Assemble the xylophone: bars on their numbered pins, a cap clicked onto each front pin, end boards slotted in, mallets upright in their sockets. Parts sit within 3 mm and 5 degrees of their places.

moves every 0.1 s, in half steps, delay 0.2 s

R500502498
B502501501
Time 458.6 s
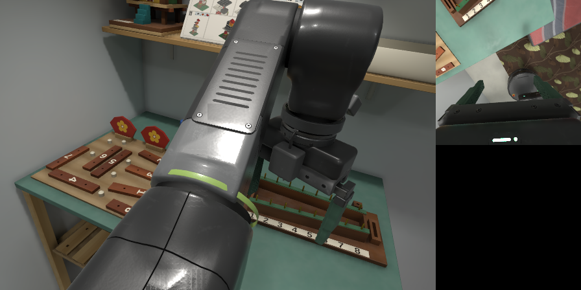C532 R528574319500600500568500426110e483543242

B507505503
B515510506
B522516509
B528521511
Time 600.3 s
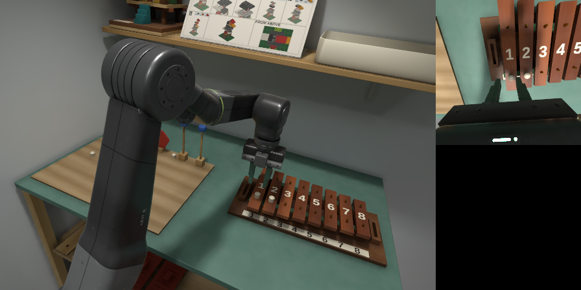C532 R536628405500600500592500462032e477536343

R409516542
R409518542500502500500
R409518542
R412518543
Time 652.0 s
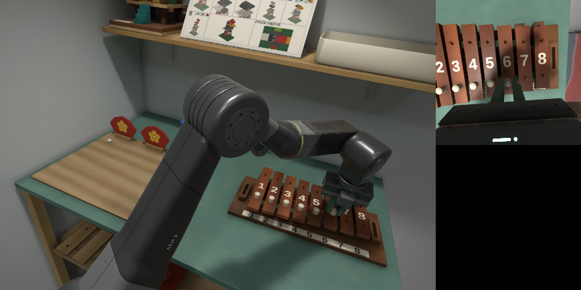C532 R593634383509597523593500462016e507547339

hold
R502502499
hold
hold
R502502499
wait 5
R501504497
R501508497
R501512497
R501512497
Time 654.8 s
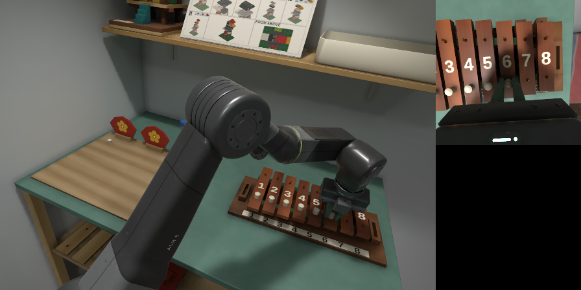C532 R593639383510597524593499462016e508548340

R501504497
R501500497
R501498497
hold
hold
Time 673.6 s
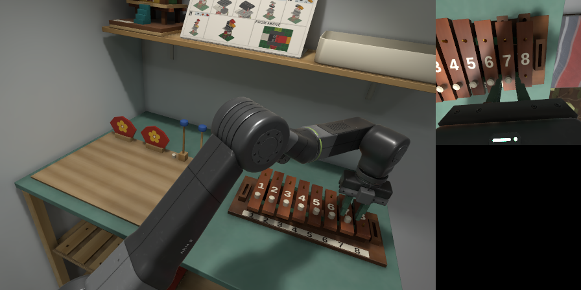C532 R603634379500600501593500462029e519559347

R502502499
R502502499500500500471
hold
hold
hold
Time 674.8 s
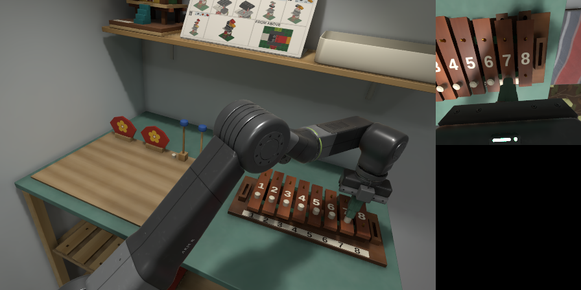C532 R603634379500600500593500462000e519559347

R502530499
R502540499
R502548499
R501548497
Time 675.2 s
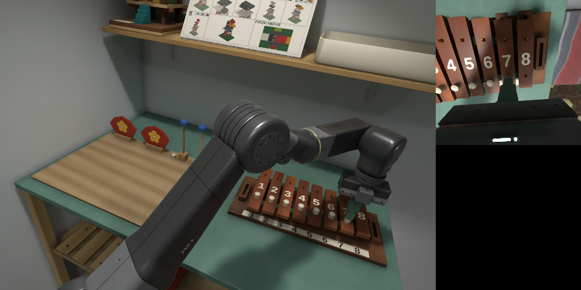C532 R603636379501600500593499462000e520560347

R501544497
R501532497
R501518497
R501514497
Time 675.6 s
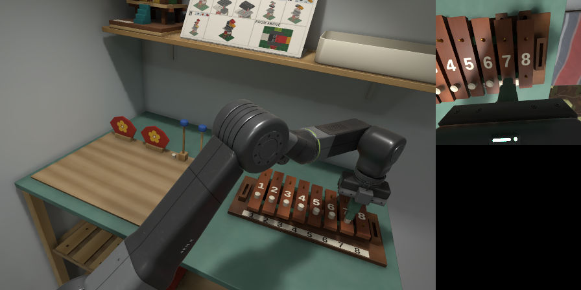C532 R603636379501600501593499462000e520560347

hold
hold
R499500498500500500528
R497484499
R484464508
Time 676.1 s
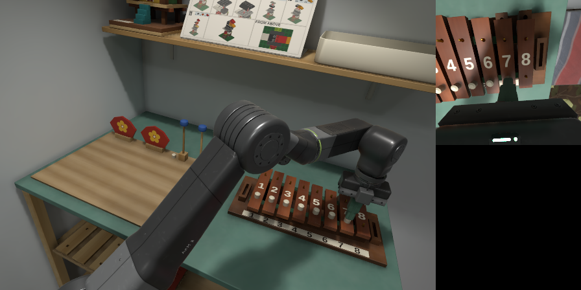C532 R603636379500600500593500462000e519560347

R464456517502502499500
R438464527505502496500
R419480535506504495500
R409494542509506496500
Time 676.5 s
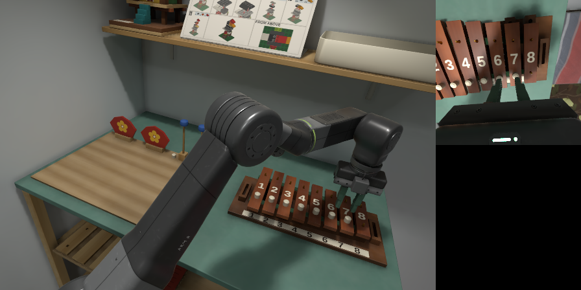C532 R595627383502600502592499461028e512553346

R409506542509506496500
R409512542508504494500
R408516543508504494500
R408516543511506495500
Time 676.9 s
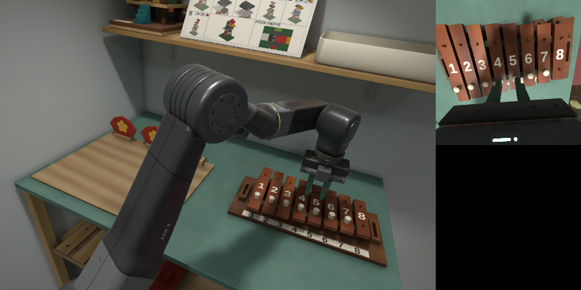C532 R575628393506600508591497458028e495543344

R409516542511506495500
R409516542511506495500
R410516544509504496500
R409516542509504496500
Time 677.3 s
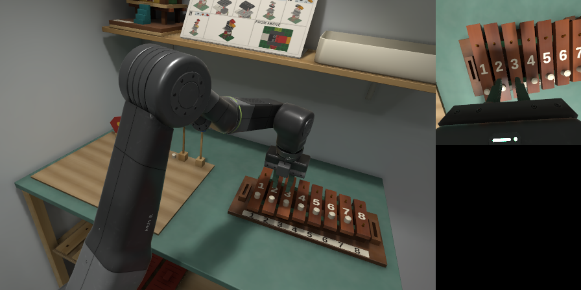C532 R554631403512598515588497453028e482537341

R409516542511506495500
R409516542511506495500
R409516542511504495500
R408516543512504497500
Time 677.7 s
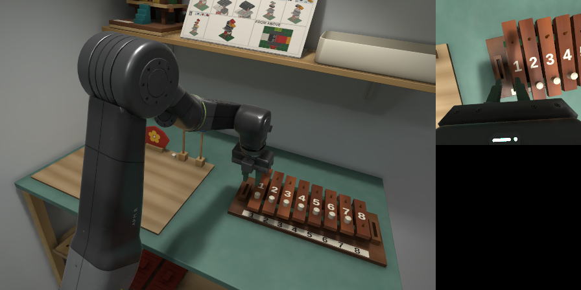C532 R533634413517596521586496450028e471534339

R409516542510504498500
R409516542509504496500
R410516544511506495500
R410514544512506497500
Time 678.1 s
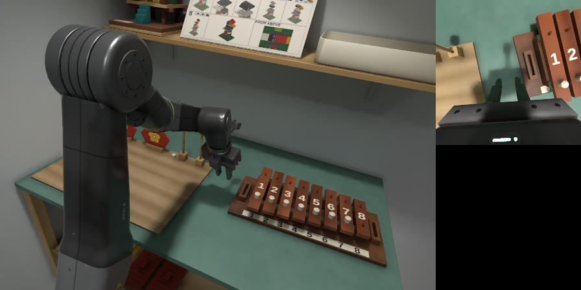C532 R512637422521594528584497446028e463533338

R409516542512504497500
R409516542512504497500
R411516546510504498500
R414516551510504498500
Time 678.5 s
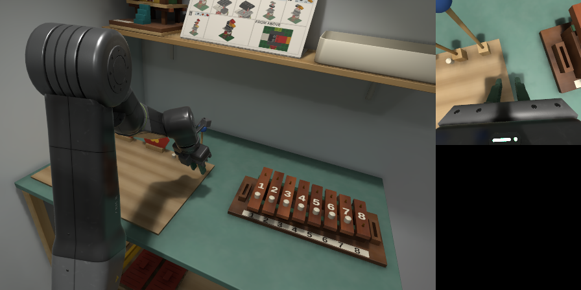C532 R492640432526590534582498443028e457533341

R419516558507504497500
R430514568
R447512580503500501500
R473510588
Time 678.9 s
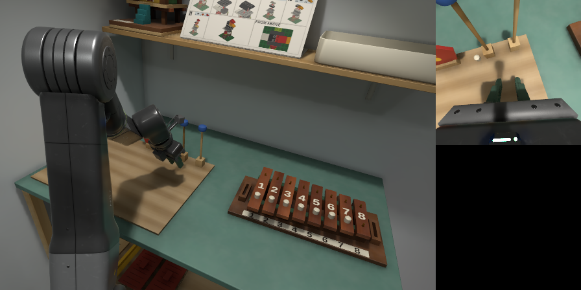C532 R473644446529588538580499440028e450536350

R495508588
R508508578
R511508561
R508512540
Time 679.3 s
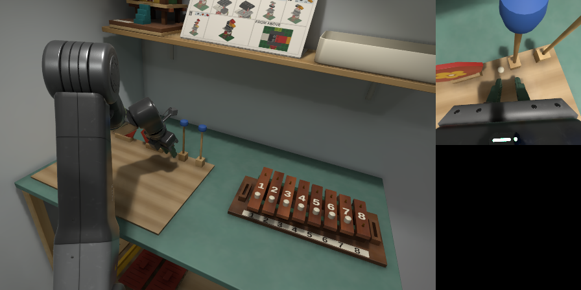C532 R470645465528588538580500441028e448544365

R506516522
R503510507
hold
hold
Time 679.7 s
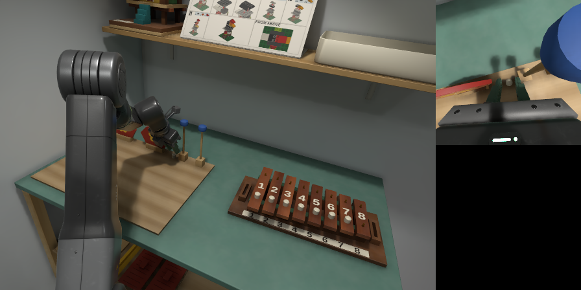C532 R471648471528588538581500441028e448548370

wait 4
R501498497
hold
hold
hold
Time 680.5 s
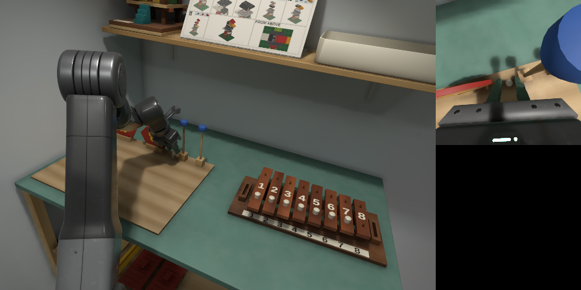C532 R471648471528588539581500441028e448547370

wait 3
R502502499506498495500
R503506501513494490500
R500510500510496493500
R499514498
R502520499
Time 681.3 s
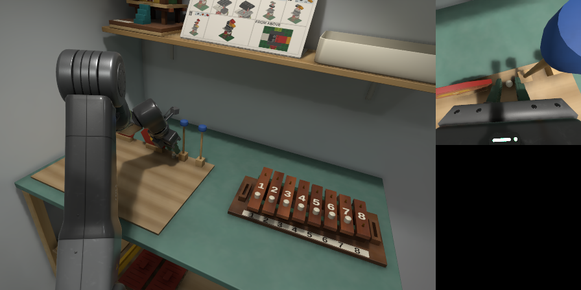C532 R471649471531584544582499443028e448547370

R502522499
R501518497
R501510497
R501504497
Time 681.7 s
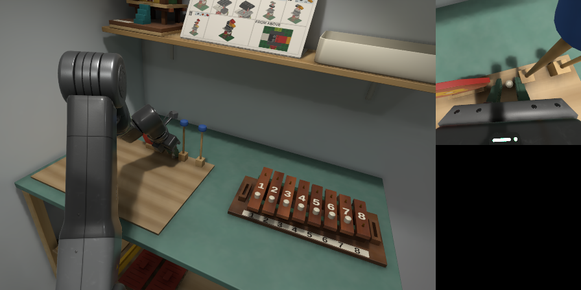C532 R471653471531584545582500443028e448549372

hold
hold
R502500499
R502500499502500499472
hold
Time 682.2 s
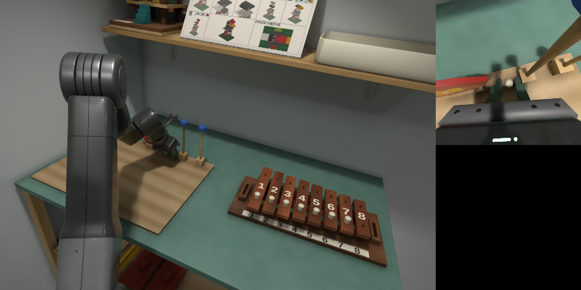C532 R471654471531584545582500443028e448549372

hold
hold
hold
hold
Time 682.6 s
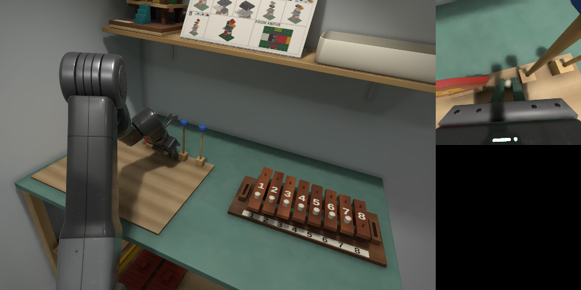C532 R471654471532583545582500443016e448549372

R501486497
R500470496
R498458481
R497454464
R494462435
R494478410498500501500
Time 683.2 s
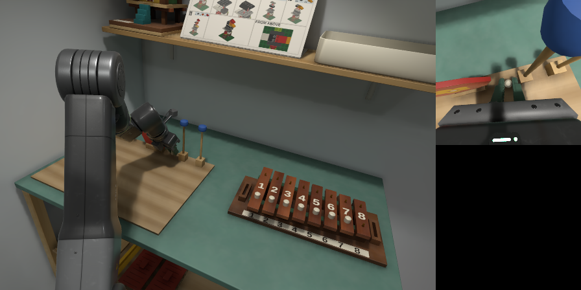C532 R471646469532583545582500443016e448544365

R509486401
R530488404
R555488415500502500500
R574486426500506500500
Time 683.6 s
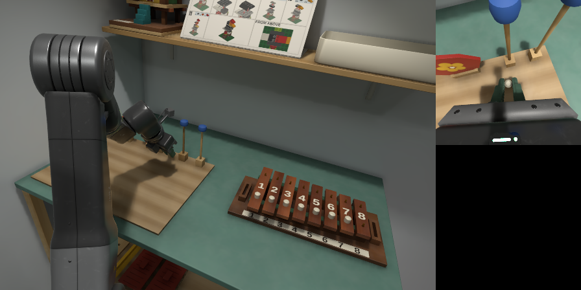C532 R472641450532584545582500443016e450536348

R588486437498508501500
R595484447498510501500
R599484452498512501500
R599484452498514501500
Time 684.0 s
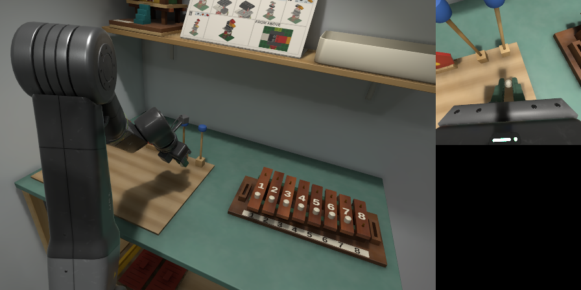C532 R488638434533584544580500440016e456532337

R600484454498514501500
R598484454498512501500
R598484454499512498500
R600484454499512498500
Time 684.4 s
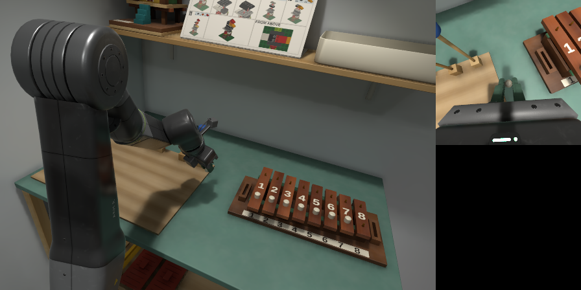C532 R510634424536585539574501432016e460531332

R601484455500514500500
R601482455500514500500
R600484454499512498500
R600484454499512498500
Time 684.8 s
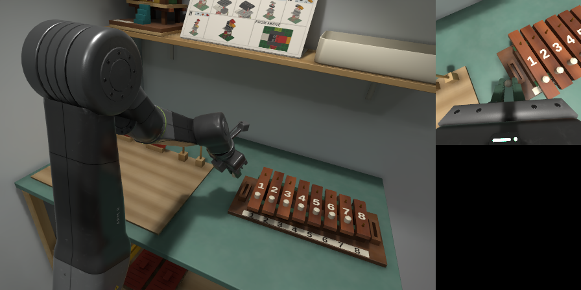C532 R531630414539585536567501426016e465531331

R600484454500512500500
R600484454500512500500
R600484454499514498500
R600484454499514498500
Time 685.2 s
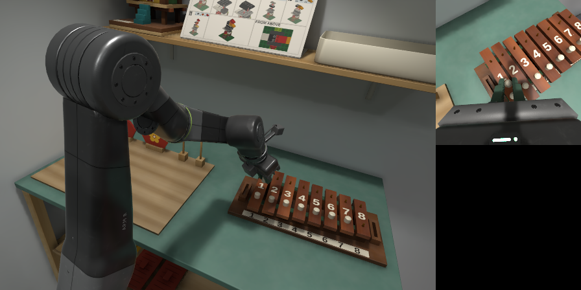C532 R553626404542585532560501420016e471532331

R600486454499512498500
R597486453499512498500
R598488454501512497500
R600492454502512499500
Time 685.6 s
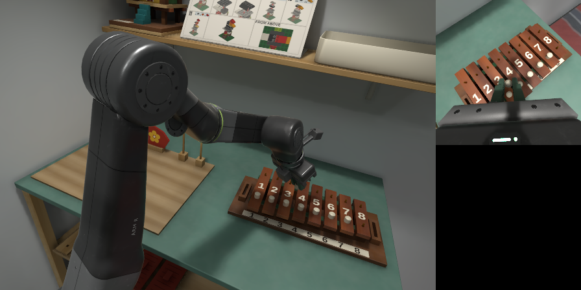C532 R575623394546585528552500415016e481534333

R601496451502512499500
R599504452501512497500
R594518456501512497500
R585532460499510498500
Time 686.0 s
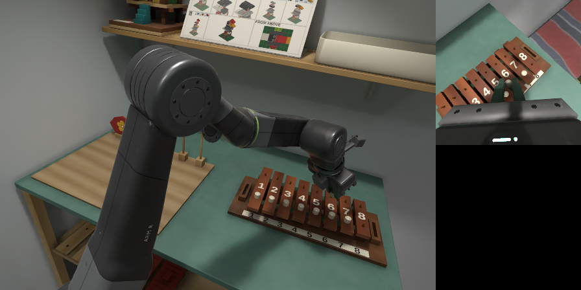C532 R597621384549584524544501410016e493539335

R561544469
R537550480
R520544491
R507534497
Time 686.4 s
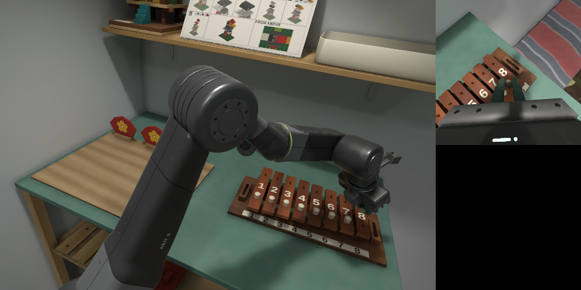C532 R613628377550584521539500408016e504545337

R501518497
hold
hold
hold
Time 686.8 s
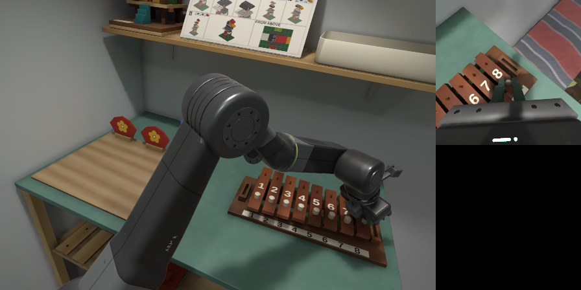C532 R614634376551583521539500408016e506546337

hold
R502502499
R502504499
R502504499
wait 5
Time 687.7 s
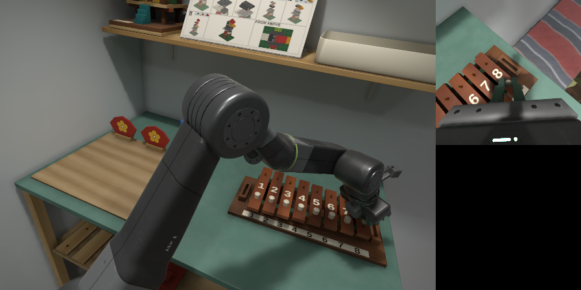C532 R614634376551583521539500408016e506546338

R504504498
R504508498
R504510498
R501510497
R501510497
R501510497
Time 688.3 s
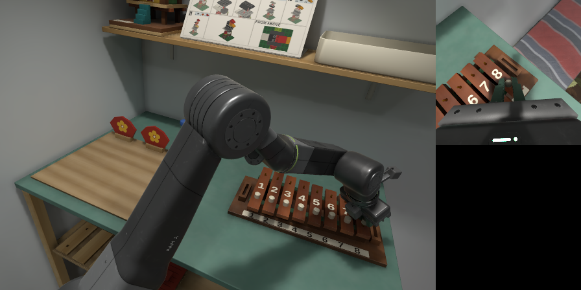C532 R615636376551583521539500408016e507547338

R501510497
hold
hold
hold
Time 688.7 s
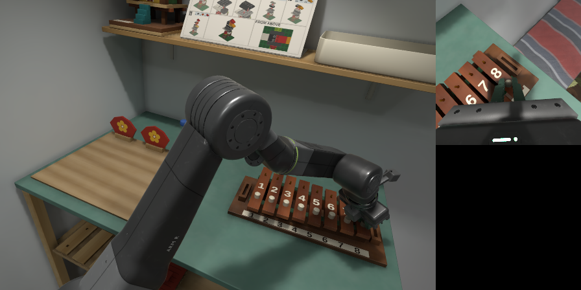C532 R614637376551583521539500408016e508547338

R502514499
R502526499
R501534497501502502500
R501540497
R502534499
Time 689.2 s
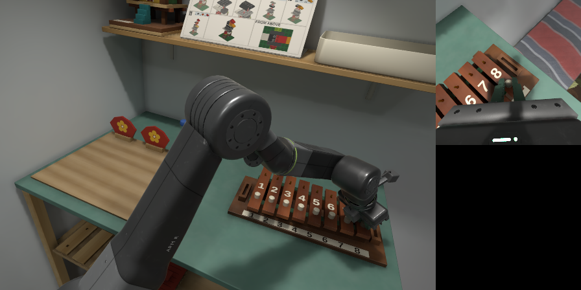C532 R615639376552582522539500408016e508547338

R502532499
R502520499
R502508499
R502504499
R502502499
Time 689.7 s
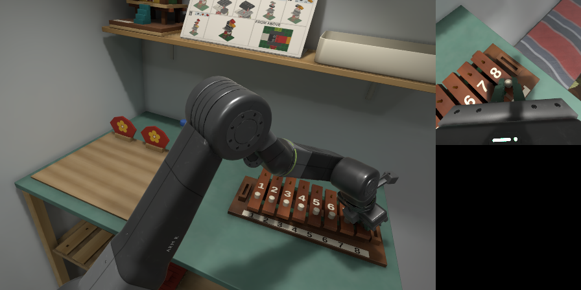C532 R615639376552583522539500408016e508548338

hold
hold
R501502497
hold
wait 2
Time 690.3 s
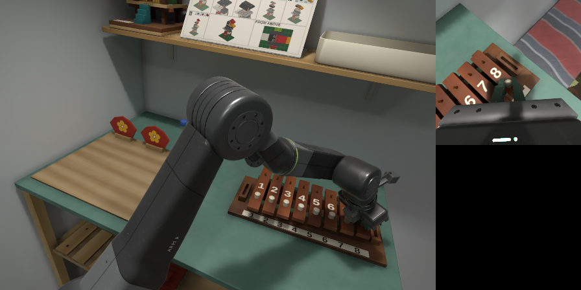C532 R615639376551583521539500408016e508548338

R502502499500500500513
hold
hold
hold
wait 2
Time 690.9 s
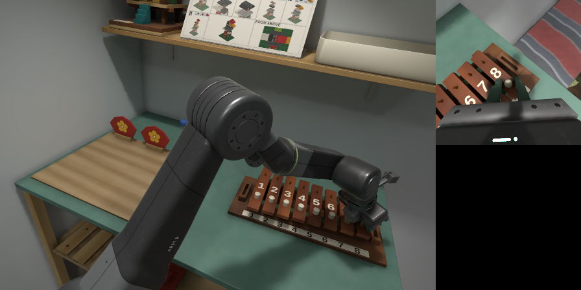C532 R615638376551583521539500408029e508548338

R501492497499500503500
R501484497498500505500
R501488497492500517500
R499496498488498530500
R499500498486500535500
R498498496486500535500
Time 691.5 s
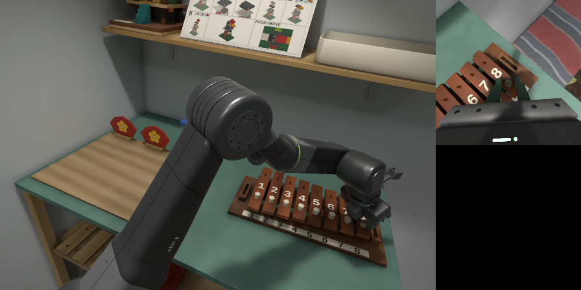C532 R614636376543589518539500408029e511550339

R498498496486500535500
R498498496486500535500
R501500497487500535500
R501498497489500529500
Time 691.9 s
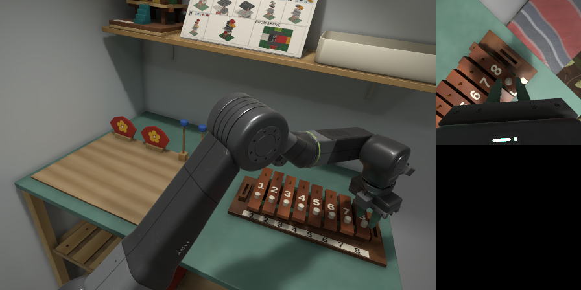C532 R614635376517598507539500408029e520559344

R501500497492500517500
hold
hold
R501502497501500502500
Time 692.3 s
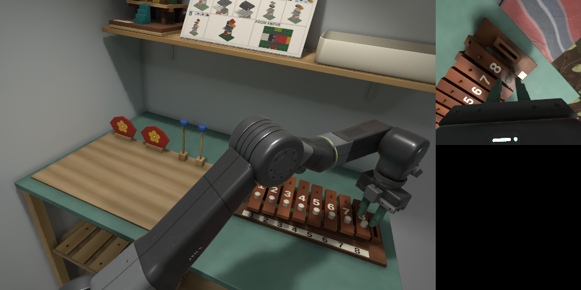C532 R614634376501600500539500408029e527567347

hold
hold
R502502499500500500471
hold
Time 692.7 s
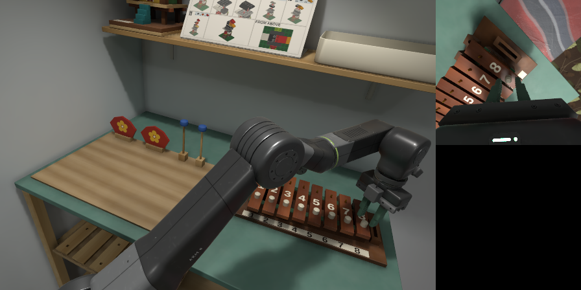C532 R614634376500600500539500408029e527567347

hold
hold
hold
hold
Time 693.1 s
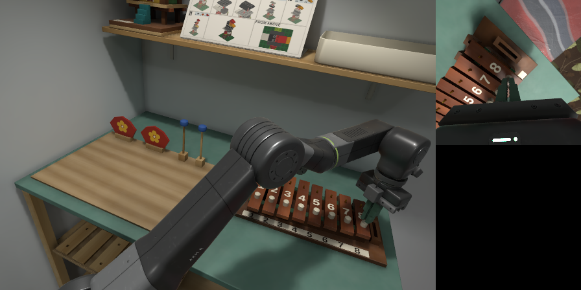C532 R614634376500600500539500408000e527567347

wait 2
R501508497
R501514497
R502524499
R502532499
R502542499
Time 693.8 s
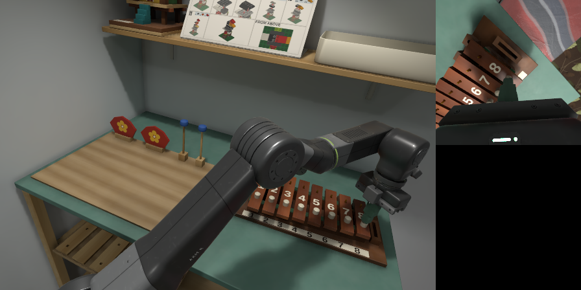C532 R614635376500600500539500408000e527567347

R502548499
R502550499
R502546499
R502532499
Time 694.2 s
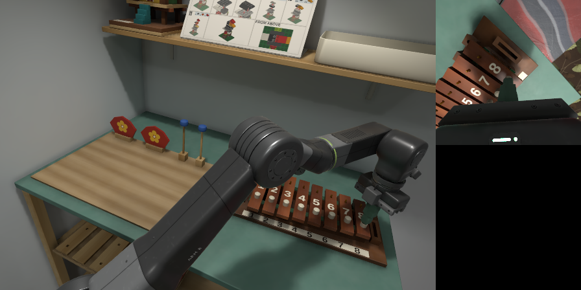C532 R614636376502600501539500408000e527567347

R502518499
R502516499
R502514499
hold
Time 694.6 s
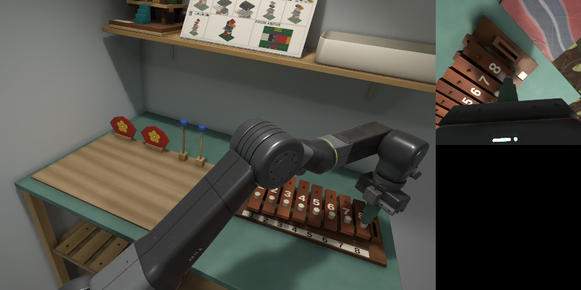C532 R614636376500600500539500408000e528567347

hold
R500500500500500500525
R496486502
R476470511500494500500
R454464524501488502500
R429472537502482504500
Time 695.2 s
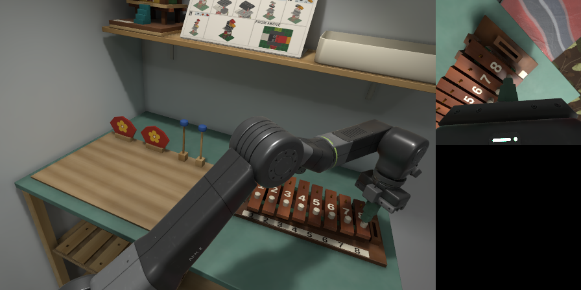C532 R611632377500600500540500409000e525565347

R413486545502476504500
R407494548504472503500
R406498548504470505500
R406500548505468506500
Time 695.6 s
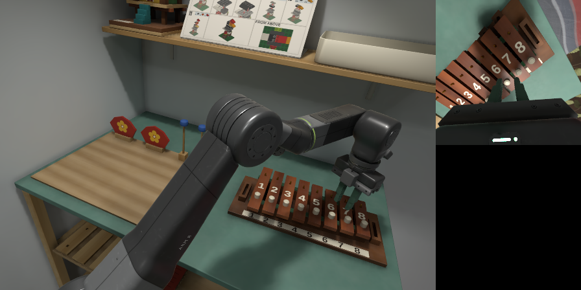C532 R593628387498600501556502417025e512555348

R406500548505466506500
R405500547504466505500
R406500548504468505500
R406500548504468505500
